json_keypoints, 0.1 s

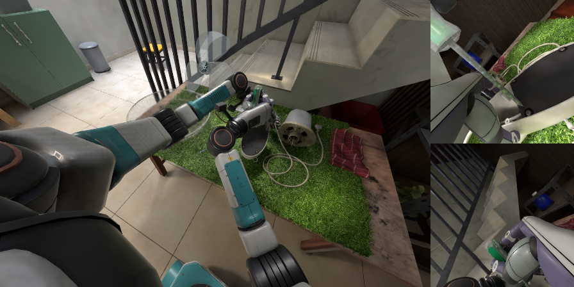R 613 157 276, 91 41 2, 40 -90 19, 18, tips 15 29 122, 21 62 123, 4 62 123, -12 59 119, -27 59 108. L 697 130 93, 20 -15 -97, -14 97 -18, 71, tips 15 -6 122, 21 -96 121, 4 -88 123, -12 -87 120, -28 -88 105. Camera 175 42 543, 53 35 -77, 55 -84 0
{"right": {"points": [503.9, 107.9, 273.5, 605.9, 173.8, 272.4, 620.9, 139.9, 279.5], "thumb": [15.4, 29.3, 121.6], "index": [21.2, 62.3, 122.7], "middle": [3.9, 61.9, 123.3], "ring": [-12.4, 59.4, 118.9], "little": [-27.4, 58.6, 107.6]}, "left": {"points": [673.4, 149.0, 209.2, 691.1, 175.0, 84.7, 703.5, 86.0, 101.4], "thumb": [15.4, -5.7, 122.1], "index": [21.4, -95.7, 121.2], "middle": [3.8, -88.4, 123.2], "ring": [-12.2, -87.4, 119.6], "little": [-27.6, -88.0, 104.6]}}

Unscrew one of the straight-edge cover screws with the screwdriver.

{"right": {"points": [509.0, 96.8, 277.2, 607.4, 166.4, 276.2, 618.7, 146.6, 280.8], "thumb": [17.3, 54.3, 111.6], "index": [20.0, 48.7, 118.7], "middle": [4.5, 56.0, 121.0], "ring": [-11.8, 54.8, 117.4]}, "left": {"points": [673.4, 148.6, 209.0, 692.2, 167.4, 85.9, 702.7, 93.1, 99.8], "thumb": [16.8, -20.3, 121.1], "index": [21.4, -90.8, 122.2], "middle": [3.8, -81.1, 122.6], "ring": [-12.3, -87.4, 119.6], "little": [-27.6, -88.1, 104.9]}}
